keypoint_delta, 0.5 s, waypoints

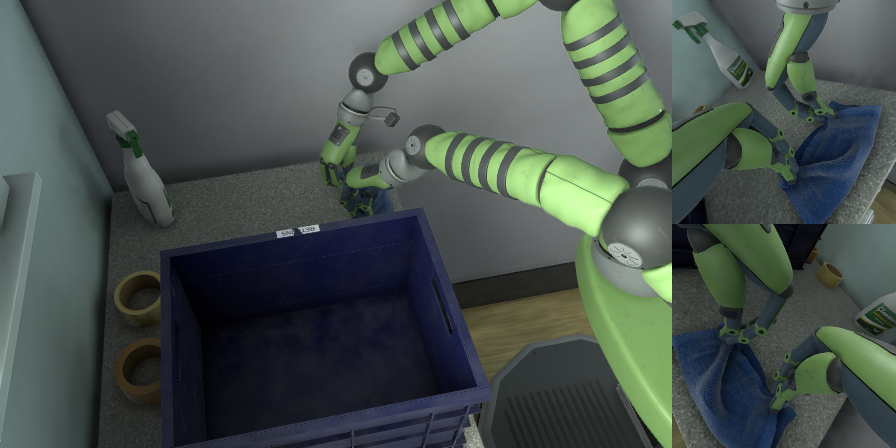R -1 951 867, 11 99 9, -75 14 -65, 0, tips 15 29 146, 23 44 143, 6 43 143. L 40 938 765, 0 100 0, 97 0 -26, 0, tips 15 -35 146, 23 -43 143, 6 -47 145. Camera 1885, -2 79 62, 100 3 0

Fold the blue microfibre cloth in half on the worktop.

R505485505501501499500501500t501512499i498494497m500496498 L500500500t502487499i498506498m499506497
